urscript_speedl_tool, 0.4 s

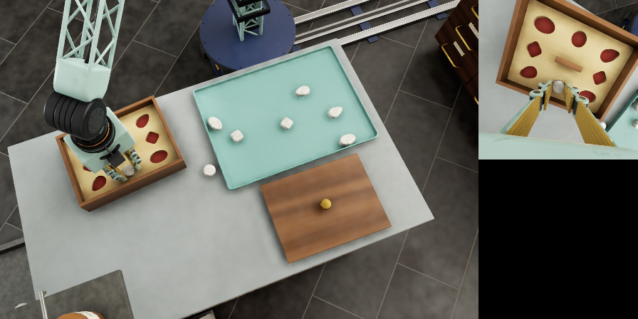R -323 1015 330, 0 100 0, 76 0 65, 33. Camera 1083, -2 94 33, 100 2 0

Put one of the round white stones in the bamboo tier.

speedl(in_tool([0.000, 0.000, 0.000, 0.00, 0.00, 0.00]), a=5)
rq_move(185)
